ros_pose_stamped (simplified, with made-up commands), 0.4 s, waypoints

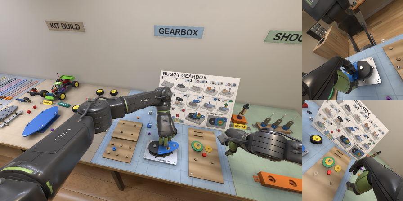R 456 -235 113, -1 0 -100, 100 0 -1, 30, tips 15 25 124, 24 69 126, 6 69 125, -10 40 66, -21 39 59. L 469 41 69, 1 0 -100, 95 31 1, 24, tips 15 -28 124, 23 -66 125, 6 -67 126, -10 -41 66, -22 -39 59. Base. Camera 107 15 626, 74 16 -65, 21 -98 0
right_pose: {position: {x: 0.4558, y: -0.2348, z: 0.1134}, orientation: {x: -0.708, y: -0.706, z: 0.005, w: 0.002}}
right_gripper: {position: 0.0297}
right_thumb: {thumb_x: 0.0154, thumb_y: 0.0246, thumb_z: 0.1245}
right_index: {index_x: 0.0236, index_y: 0.0693, index_z: 0.1256}
right_middle: {middle_x: 0.0064, middle_y: 0.0692, middle_z: 0.1252}
right_ring: {ring_x: -0.0095, ring_y: 0.0401, ring_z: 0.0658}
right_little: {little_x: -0.0214, little_y: 0.0390, little_z: 0.0593}
left_pose: {position: {x: 0.4687, y: 0.0413, z: 0.0687}, orientation: {x: 0.585, y: 0.811, z: 0.002, w: 0.007}}
left_gripper: {position: 0.0236}
left_thumb: {thumb_x: 0.0146, thumb_y: -0.0277, thumb_z: 0.1241}
left_index: {index_x: 0.0234, index_y: -0.0662, index_z: 0.1253}
left_middle: {middle_x: 0.0059, middle_y: -0.0666, middle_z: 0.1256}
left_ring: {ring_x: -0.0098, ring_y: -0.0407, ring_z: 0.0656}
left_little: {little_x: -0.0216, little_y: -0.0388, little_z: 0.0595}
base: {forward: 0.0000, left: 0.0000, turn_left: 0.000}

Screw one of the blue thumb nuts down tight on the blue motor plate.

right_pose: {position: {x: 0.4558, y: -0.2342, z: 0.1136}, orientation: {x: -0.708, y: -0.706, z: 0.005, w: 0.001}}
right_gripper: {position: 0.0301}
right_thumb: {thumb_x: 0.0157, thumb_y: 0.0243, thumb_z: 0.1243}
right_index: {index_x: 0.0237, index_y: 0.0693, index_z: 0.1256}
right_middle: {middle_x: 0.0065, middle_y: 0.0690, middle_z: 0.1256}
right_ring: {ring_x: -0.0096, ring_y: 0.0402, ring_z: 0.0654}
right_little: {little_x: -0.0212, little_y: 0.0391, little_z: 0.0589}
left_pose: {position: {x: 0.4687, y: 0.0418, z: 0.0685}, orientation: {x: 0.597, y: 0.802, z: 0.000, w: 0.009}}
left_gripper: {position: 0.0123}
left_thumb: {thumb_x: 0.0147, thumb_y: -0.0330, thumb_z: 0.1241}
left_index: {index_x: 0.0235, index_y: -0.0598, index_z: 0.1254}
left_middle: {middle_x: 0.0059, middle_y: -0.0606, middle_z: 0.1256}
left_ring: {ring_x: -0.0099, ring_y: -0.0407, ring_z: 0.0651}
left_little: {little_x: -0.0213, little_y: -0.0388, little_z: 0.0595}
